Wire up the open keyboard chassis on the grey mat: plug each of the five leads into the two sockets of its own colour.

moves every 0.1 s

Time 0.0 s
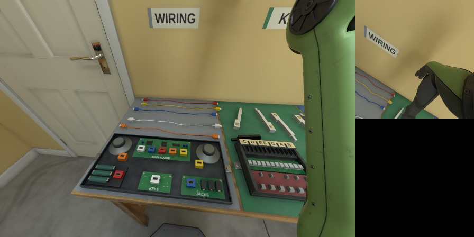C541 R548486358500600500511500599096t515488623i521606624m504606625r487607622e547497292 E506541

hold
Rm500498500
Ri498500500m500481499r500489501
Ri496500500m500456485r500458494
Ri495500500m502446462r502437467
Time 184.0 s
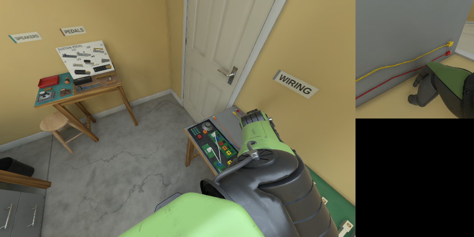C552 R653671376594533499477567570014t515527624i515567625m506544574r490540566e576594317 E471552

R509505512516481496500
R508505505515480496500
R509503500513479496500i498507502
R510504495511478497500i498509503
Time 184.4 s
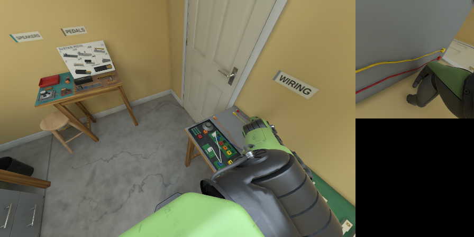C552 R656672380591525532459554573014t518526624i516565625m506544574r490540566e581599313 E471552

R509507491510477499500t497503500i499503501
R508507484508477500500t497500500i499500500
R504504478507476502500t500500501i500499500
R497501472506476503500
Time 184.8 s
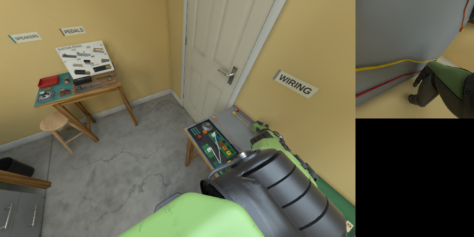C552 R654674372575521562436545562013t514527624i515567626m506544574r490540566e585603300 E471552

R489497468505477506500t501498501
R485492466505478509500
R487488464504480515500
R489485461501482521500
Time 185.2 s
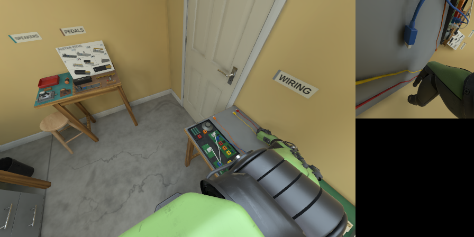C552 R648671358549527583414528542014t515526625i515567626m506544574r490540566e593604289 E471552

R489484456496483523500
R487486451492484522500
R487492449488487520500
R487499451485490519500
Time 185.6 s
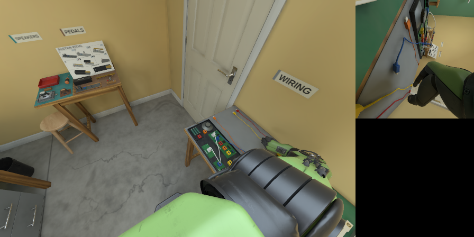C552 R642668338519550585402503521014t515526625i515567626m506544574r490540566e601600278 E471552

R489505457484494515500
R491508465485497512500
R493508474488499508500
R495507482492500505500
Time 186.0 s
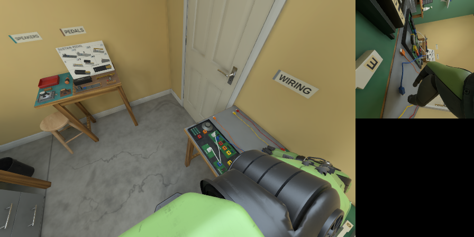C552 R638672324507567574402491518014t515526625i515567626m506544574r490540566e606596269 E471552

R497504490495500503500
R499501497498500501500
hold
hold
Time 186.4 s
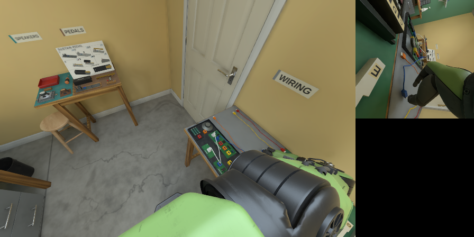C552 R638672322506569572402490518014t515526625i515567626m506544574r490540566e607596268 E471552

R505501504496504500500
R510503507492507499500
R509506507492507498500
R506509505495506497500
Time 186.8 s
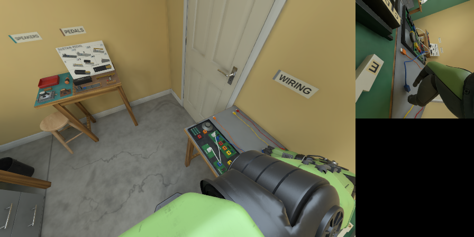C552 R641675324513576564404494527014t515526625i515567626m506544574r490540566e608593268 E471552

R503509503497505497500
R501508501
R500504499
R500502499
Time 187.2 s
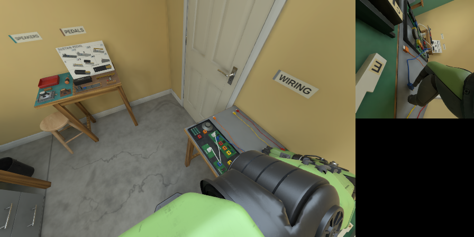C552 R642677325517576562405496531014t515526625i515568626m506544574r490540566e608594268 E471552

R503501499500501499500i500499499
R505501498500502499500
R506501497500502499500
R506502497499502498500
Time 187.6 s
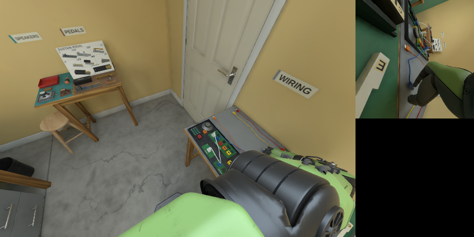C552 R644677324520576562406497533014t515526625i515566625m506544574r490540566e607594268 E471552

R505503498499502498500
R503504498500502498500
R501504499i500501501
R501502499
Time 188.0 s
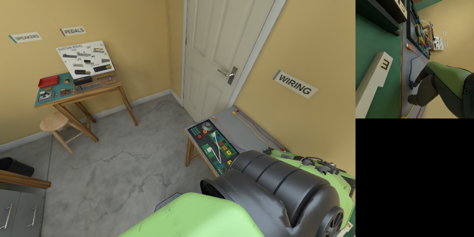C552 R645678323523576561406500535014t515526625i515566625m506544574r490540566e608595268 E471552

R501499500
R500496500500498501500
R494491497503492502500
R488487494507487501500
